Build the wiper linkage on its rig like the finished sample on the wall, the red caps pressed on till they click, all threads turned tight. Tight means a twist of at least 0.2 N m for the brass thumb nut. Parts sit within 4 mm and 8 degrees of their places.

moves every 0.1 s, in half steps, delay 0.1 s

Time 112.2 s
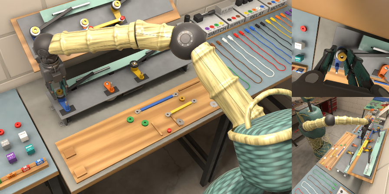C549 R420749470500600501584499554033e536667452

hold
R506498478
R516498467e521486508
R522498475e526486510
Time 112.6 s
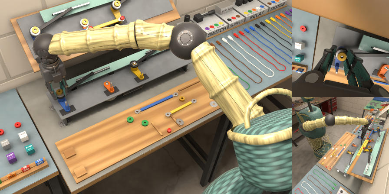C549 R421749468501600501584499554033e538665452

R519498498e523492512
R504498520
R487500534
R478500538
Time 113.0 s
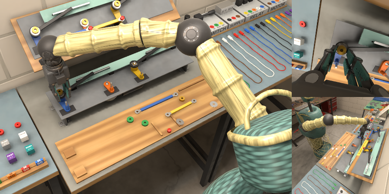C549 R423749468500600501584500554032e540665454

R479500536
R479500516
R480500494
R495500474
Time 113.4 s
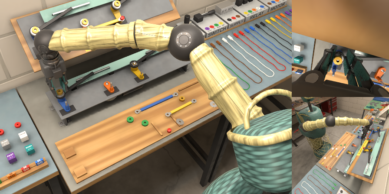C549 R419749474500600500584500554031e535670453

R511498465e516482502
R520498456e525478507
R522498460
R522498480
